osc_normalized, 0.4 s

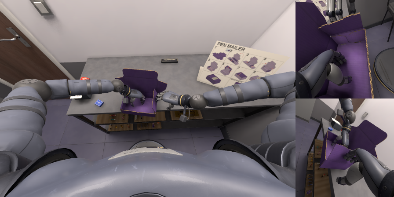R 386 -112 900, 15 22 -97, 56 79 26, 67, tips 15 5 124, 21 87 125, 4 88 125, -13 89 122, -28 90 109. L 436 51 822, -19 3 -98, -32 94 9, 52, tips 15 -13 125, 21 -81 125, 4 -79 125, -12 -81 121, -27 -82 110. Base. Head -3 60. Camera 114 -4 1458, 50 -2 -87, -5 -100 0

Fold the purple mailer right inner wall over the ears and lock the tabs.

[0.060, 0.051, -0.064, 0.143, -0.062, 0.424, -0.38, 0.000, 0.000, 0.000, 0.000, -0.028, 0.002, 0.000, -0.006, 0.000, 0.000, 0.000, 0.000, 0.001, -0.007, 0.006, 0.000, 0.000, 0.000, 0.000, 0.000, 0.000, -0.14, 0.000, 0.000, 0.000, 0.000, 0.000, 0.000, -0.001, -0.007, 0.001, 0.000, 0.000, 0.000, 0.000, 0.000, 0.000, 0.000, 0.000, 0.000, 0.000, 0.000]
